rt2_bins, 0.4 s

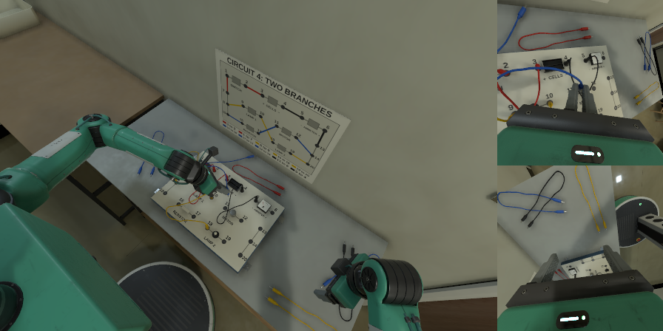R 474 -427 254, 3 17 -99, -99 17 0, 90. L 537 -16 134, 39 -47 -80, -40 -86 31, 9. Base. Camera 262 -276 898, 45 28 -84, 61 -79 6

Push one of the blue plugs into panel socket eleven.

0 128 128 128 128 128 128 45 111 121 106 175 98 75 255 128 128 128
